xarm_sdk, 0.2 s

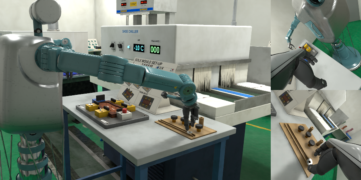R 538 -549 48, 0 0 -100, 94 33 0, 21, tips 15 22 124, 15 72 126, 6 43 74. L 315 321 153, 0 0 -100, 18 98 0, 64, tips 15 -7 124, 21 -87 126, 4 -86 125. Base. Camera -230 -1279 442, 54 81 -23, 83 -55 1
right.set_servo_cartesian([537.8, -549.2, 48.4, 179.8, 0.0, 109.6])
right.set_gripper_position(184)
right.move_thumb(15.3, 22.0, 124.3)
right.move_index(15.0, 72.2, 125.5)
right.move_middle(6.0, 43.4, 74.0)
left.set_servo_cartesian([315.1, 321.1, 152.8, -179.9, -0.1, 169.9])
left.set_gripper_position(570)
left.move_thumb(15.0, -6.9, 124.4)
left.move_index(21.1, -86.6, 125.7)
left.move_middle(3.9, -86.1, 125.2)
base.move(0.0, 0.0, 0.0)

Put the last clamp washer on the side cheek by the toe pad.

right.set_servo_cartesian([537.9, -549.0, 33.6, 179.9, 0.0, 109.5])
right.set_gripper_position(183)
right.move_thumb(15.2, 21.7, 124.0)
right.move_index(14.9, 71.8, 125.6)
right.move_middle(6.0, 43.6, 74.3)
left.set_servo_cartesian([315.2, 320.8, 153.0, -179.9, -0.1, 169.9])
left.set_gripper_position(572)
left.move_index(21.2, -87.0, 125.8)
left.move_middle(3.9, -85.7, 125.3)
base.move(0.1, 0.1, 0.0)
